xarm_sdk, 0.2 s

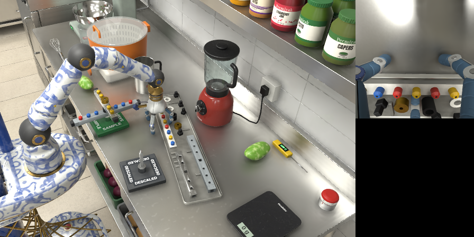R 560 -11 19, 1 0 -100, 70 72 0, 96, tips 0 -54 147, 47 27 146, -51 31 146. Base. Camera 27 -1113 1107, 38 65 -65, 87 -49 2
arm.set_servo_cartesian([559.6, -10.8, 18.8, 179.8, 0.3, 135.9])
arm.set_gripper_position(575)
arm.move_thumb(0.0, -54.3, 146.7)
arm.move_index(47.2, 26.9, 146.1)
arm.move_middle(-51.0, 30.9, 146.2)
base.move(0.0, 0.0, 0.0)

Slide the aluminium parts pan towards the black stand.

arm.set_servo_cartesian([547.1, -10.9, 19.8, 180.0, 0.1, 135.7])
arm.set_gripper_position(479)
arm.move_thumb(0.0, -54.4, 146.6)
arm.move_index(47.4, 27.0, 145.9)
arm.move_middle(-44.4, 24.9, 146.3)
base.move(-0.1, -0.1, 0.0)
